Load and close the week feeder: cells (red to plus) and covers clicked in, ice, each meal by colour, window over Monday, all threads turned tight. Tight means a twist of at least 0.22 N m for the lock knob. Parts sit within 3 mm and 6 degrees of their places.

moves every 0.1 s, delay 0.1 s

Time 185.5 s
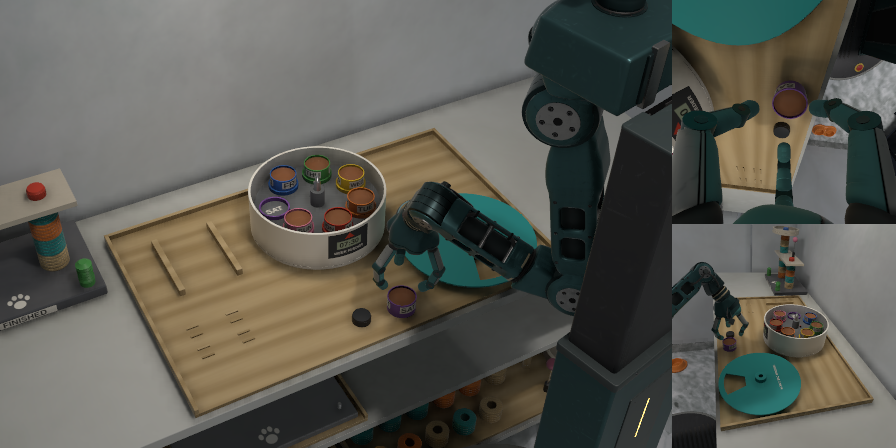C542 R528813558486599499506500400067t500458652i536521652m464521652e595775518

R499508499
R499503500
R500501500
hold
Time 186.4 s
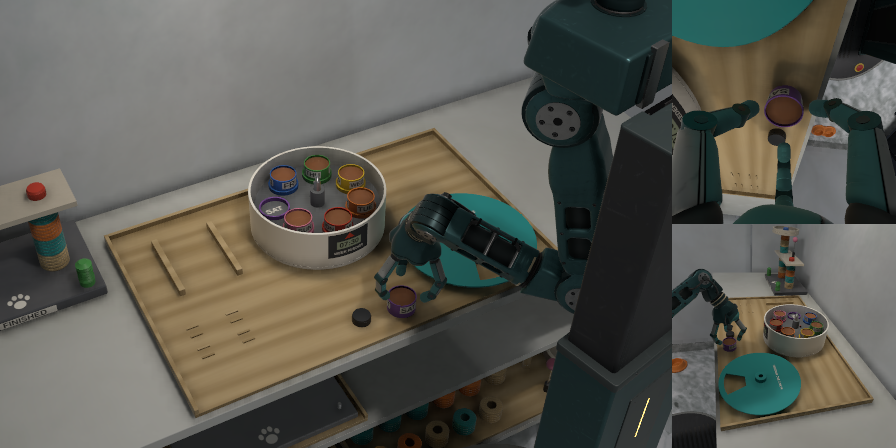C542 R528817558486599499506500400067t500458652i536521652m464521652e597775518

R499513501
R499509501t500504500i496498500m504498500
Rt500504500i496498500m504498500
Ri496498500m504498500
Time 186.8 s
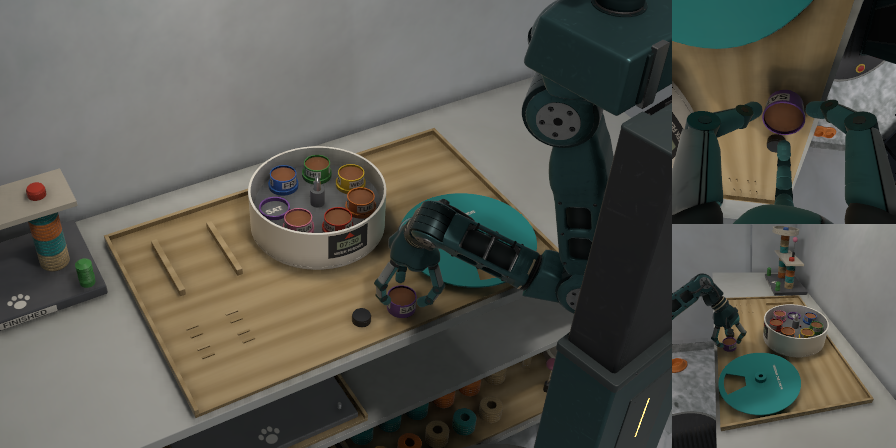C542 R528821558486599499506500400059t500463652i533519652m468519652e598774518

Rt500504500i496498500m504498500
Ri496498500m504498500
Rt500504500i496498500m504498500
Rt500499500i501500500m504498500
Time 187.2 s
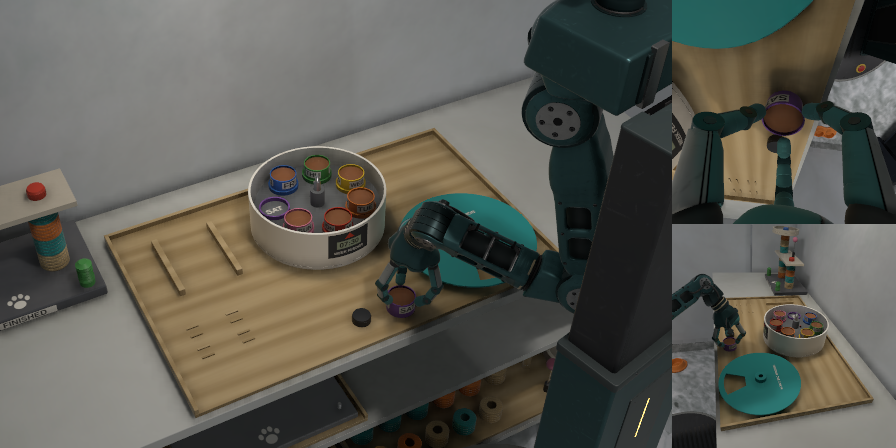C542 R528821558486599499506500400048t500467652i528516652m473516652e598774518

Rt500497500i502501500m496502500
Rt500491500i508505500m491505500
Rt500490500i508505500m489506500
Rt500493500
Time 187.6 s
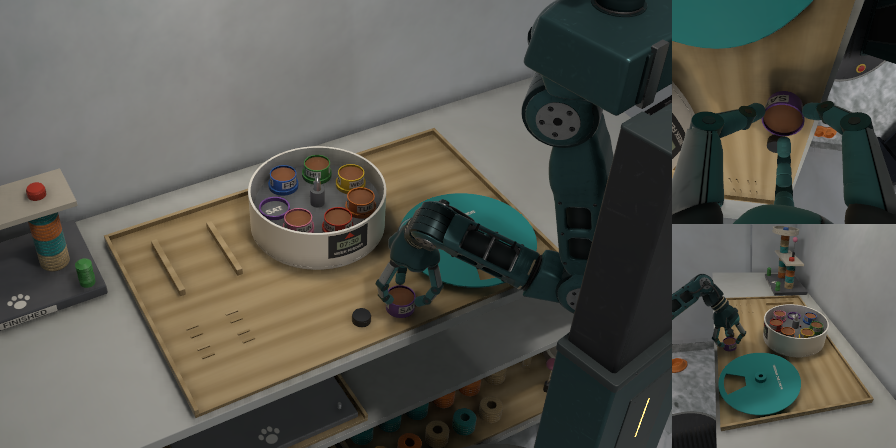C542 R528821558486599499506500400053t500464652i531518652m471517652e598774518

hold
hold
hold
R500499500
hold
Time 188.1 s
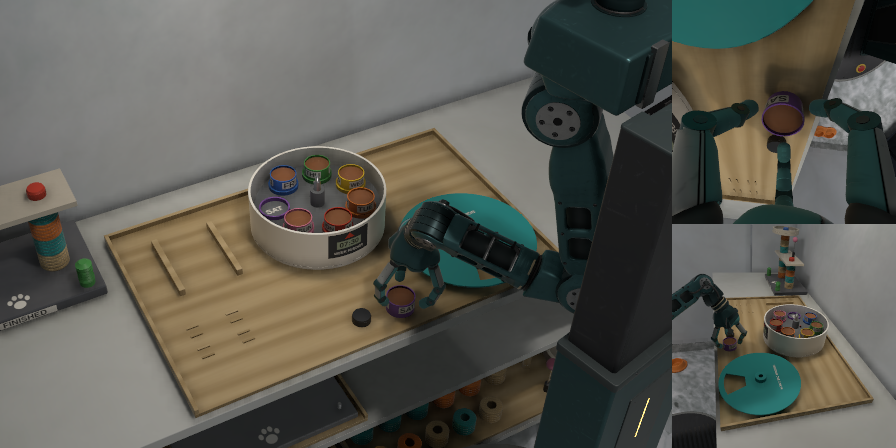C542 R528821558486599499506500400069t500457652i537521652m464521652e598774518

R500500500501505500500
R500500500501512500500
R500499499500516500500
R500499499500518500500
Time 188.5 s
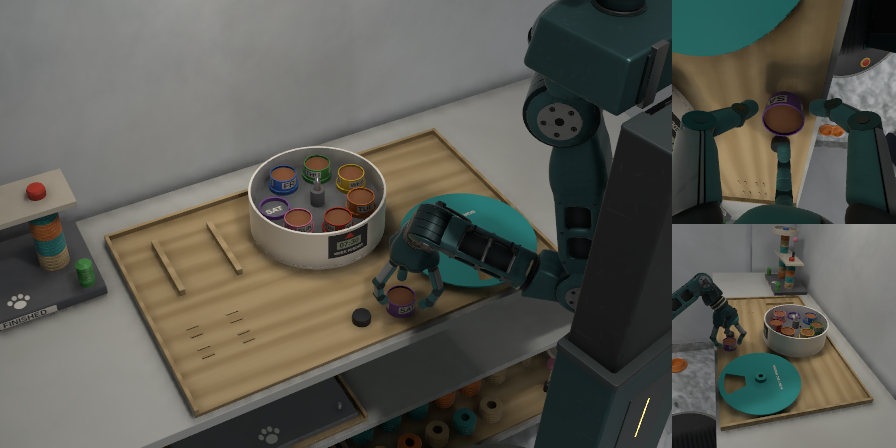C542 R528821558486599501491500400069t500457652i537521652m464521652e596775519

R500499500500514500500
R500499500500509500500
R500500500500505500500
R500500500
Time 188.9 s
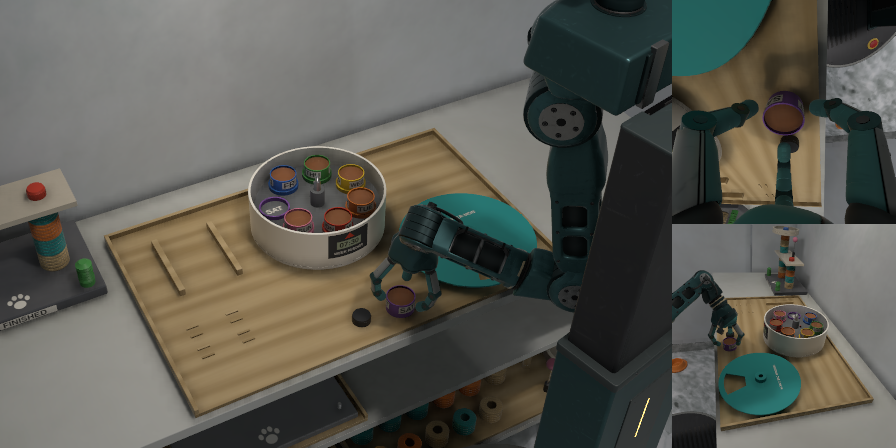C542 R528821558486599504476500403069t500457652i537521652m464521652e594776521

hold
hold
R499504500t500501500i499499500m501499500
R498508500t500504500i496498500m504498500
R498509500
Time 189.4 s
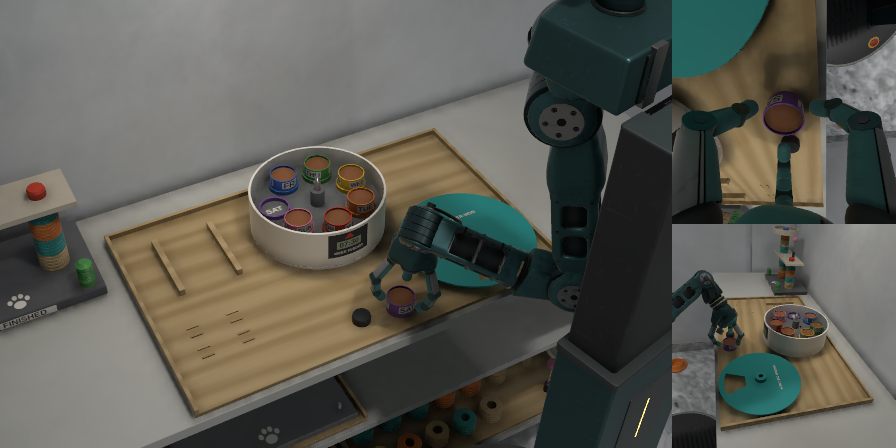C542 R528821558486599504476500403068t500457652i537521652m464521652e594776521

R499507500t500504500i496498500m504498500
R500505500t500504500i496497500m504498500
R500504500t500504500i496497500m504498500
Rt500504500i496498500m504498500
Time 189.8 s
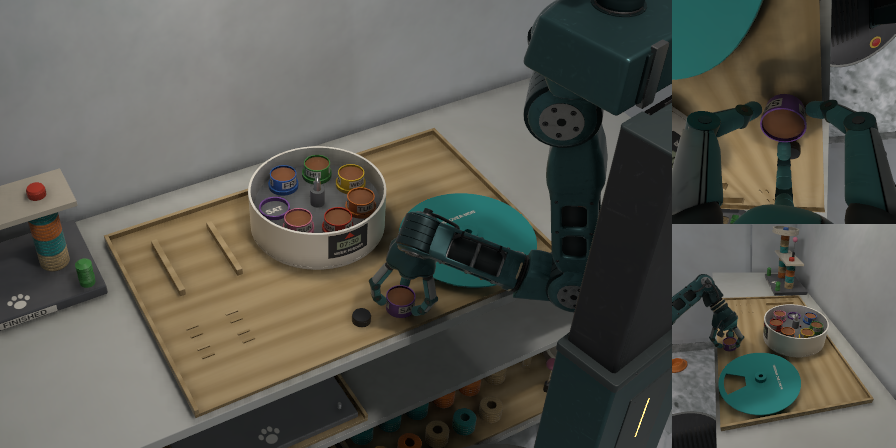C542 R527825558486599504476500403058t500462652i532519652m468518652e594776521

Rt500504500i496498500m504498500
Rt500501500i498499500m502499500
Rt500505499i493496498m507496498
Rt500509497i487493495m512493495
Rt500511497i486492495m514492495
hold
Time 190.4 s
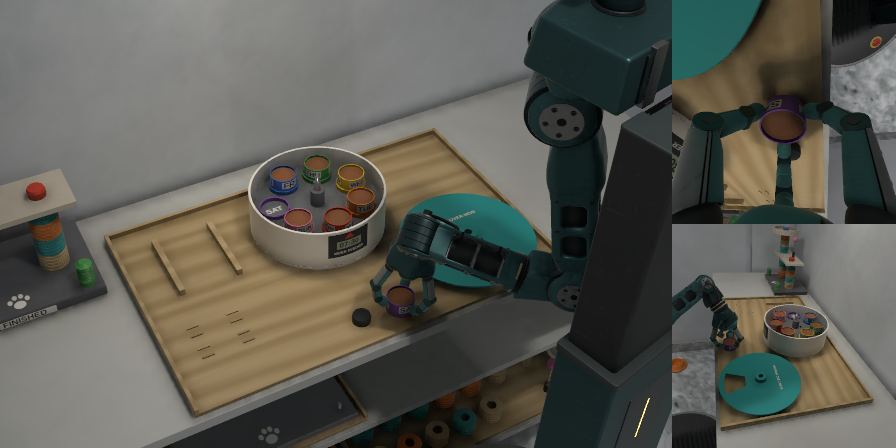C542 R527825558486599504476500403051t500466652i529517652m472516652e594776521

hold
hold
hold
R500499500
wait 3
R500492500
R499482501
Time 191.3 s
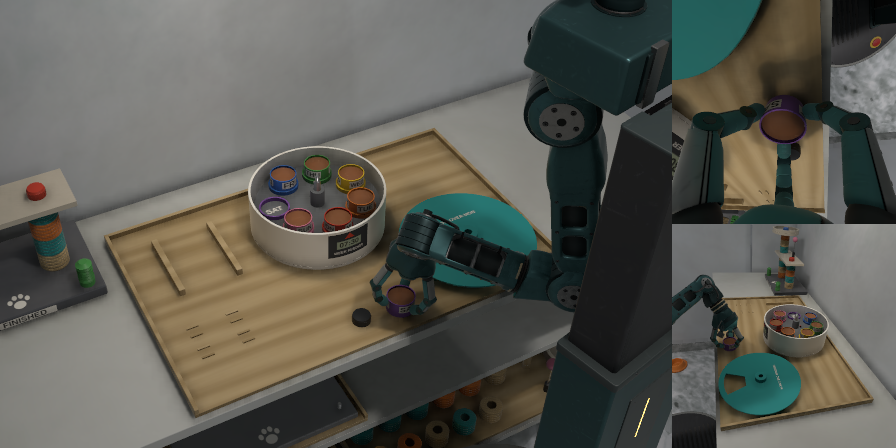C542 R527824558486599504476500403050t500466652i529516652m472516652e594776521

R493472506499497499500
R485465513499493499500
R474464522500489499500
R466466530500486499500
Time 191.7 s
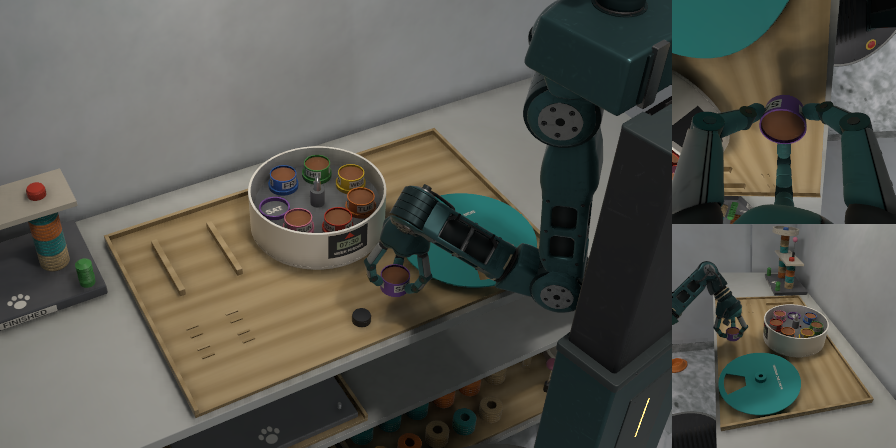C542 R523812561487599502483500402050t500466652i529516652m472516652e588777522

R462469534500484500500
R462472534501483500500
R461477535501483500500
R460482536500482500500
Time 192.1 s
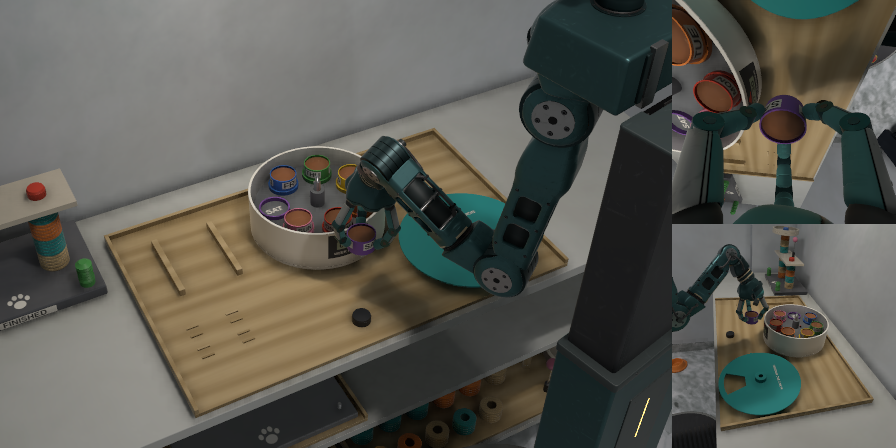C542 R504798578488599499510500401050t500466652i529516652m472516652e562776534

R458488537500482500500
R457494538500482501500
R457499538500481501500
R457502538501481501500
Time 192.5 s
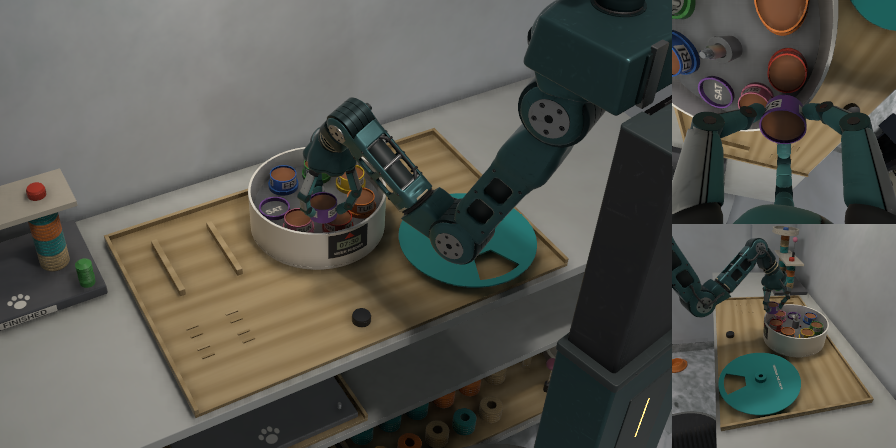C542 R488795593489599495534499406050t500466652i529516652m472516652e549771544

R457504537501482502500
R459506534500483502500
R468510527500486501500
R477515519500490501500
